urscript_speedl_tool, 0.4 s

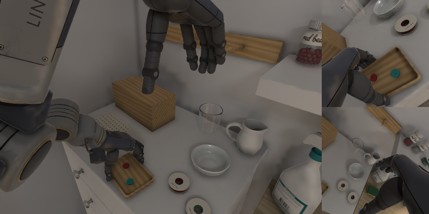R 23 115 286, 0 100 0, 68 0 73, 96, tips 15 -12 123, 21 106 124, 4 106 125, -13 107 122, -28 104 102. L -102 434 380, 0 100 0, -78 0 -62, 85, tips 16 2 125, 21 -98 126, 4 -98 125, -13 -97 121, -27 -94 108. Camera 453, 0 52 85, 100 0 0

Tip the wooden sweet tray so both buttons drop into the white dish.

speedl(in_tool([0.000, 0.000, 0.000, 0.00, 0.00, 0.00]), a=5) # right
rq_move(0) # right
set_thumb([0.000, 0.000, 0.000]) # right
set_index([0.000, 0.000, 0.000]) # right
set_middle([0.000, 0.000, 0.000]) # right
set_ring([0.000, 0.000, 0.000]) # right
set_little([0.000, 0.000, 0.000]) # right
speedl(in_tool([0.002, -0.004, -0.045, 0.04, -0.05, 0.09]), a=5) # left
rq_move(68) # left
set_thumb([0.000, 0.000, 0.000]) # left
set_index([0.000, 0.000, 0.000]) # left
set_middle([0.000, 0.000, 0.000]) # left
set_ring([0.000, 0.000, 0.000]) # left
set_little([0.000, 0.000, 0.000]) # left
